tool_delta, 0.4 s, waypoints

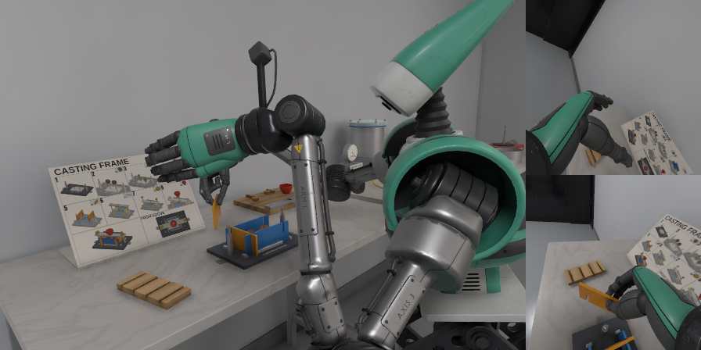R -137 280 989, 3 91 -41, -100 0 -9, 1, tips 15 38 124, 23 55 125, 5 54 125, -10 42 56, -22 42 51. L -132 82 635, -45 23 86, 86 -14 48, 96, tips 15 12 123, 21 -106 124, 4 -106 125, -13 -107 122, -28 -104 102. Base. Camera 455, -1 21 98, 100 4 0

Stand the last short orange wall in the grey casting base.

R425393461523501452499t500516494i499493497m500491495r500499500l501499500 L500500500500500500500 B500500500
